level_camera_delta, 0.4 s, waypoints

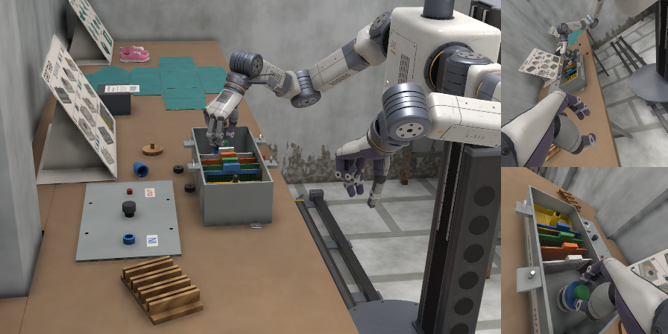R -57 662 1669, -4 100 -2, -59 -4 -81, 23, tips 15 25 124, 24 63 125, 5 64 125, -10 43 56, -22 42 51. L 222 532 1100, -1 100 0, 43 0 -90, 35, tips 15 -22 125, 24 -71 125, 6 -72 126, -10 -40 66, -21 -39 59. Base. Camera 752, 1 40 92, 100 -3 0

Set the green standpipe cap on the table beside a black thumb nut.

R501512502501500499485t504535486i497481493m500482492r500499500l500500500 L499500500500500500501t500500500i500499500m500500500r500500500l500500500 B500500500
